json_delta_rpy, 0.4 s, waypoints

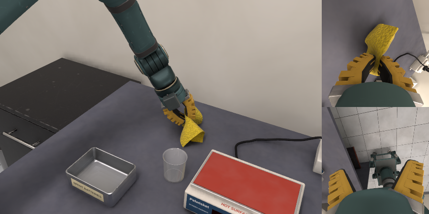R 529 76 262, 0 0 -100, 0 -100 0, 87. L 260 727 56, 42 23 -88, 76 43 48, 2. Camera 530 104 537, -41 73 -56, 87 50 2

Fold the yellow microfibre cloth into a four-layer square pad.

{"right": {"position": {"x": 0.1, "y": 0.1, "z": -0.1}}, "left": {"position": {"x": -27.9, "y": -14.6, "z": -17.3}, "rotation": {"roll": 8.5, "pitch": -14.6, "yaw": -1.2}, "grip": 0.06}}
